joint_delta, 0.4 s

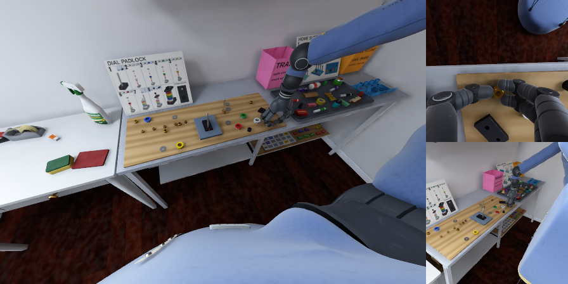R joints -42 129 17 119 -50 11 53, 621 -474 18, -1 1 -100, 0 100 1, 9, tips 0 -18 158, 15 10 159, -15 17 160. Torso joints 590. Base. Camera 129 -23 598, 60 -13 -79, -21 -98 0

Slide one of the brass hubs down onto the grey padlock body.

R501547549526494523574496t500502499i500498499m500497499 B500500500
